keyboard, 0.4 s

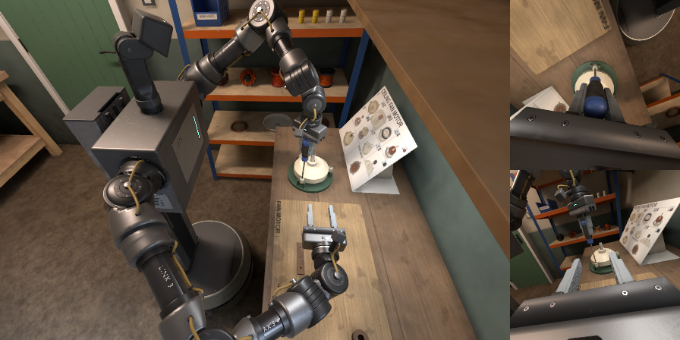R 170 617 409, 9 1 100, 100 0 -9, 50. L 164 607 665, 0 100 -1, -68 1 74, 29. Base. Camera 1628, -3 73 68, 100 4 0

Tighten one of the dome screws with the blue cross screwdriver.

L> a1 r2 q42 x29
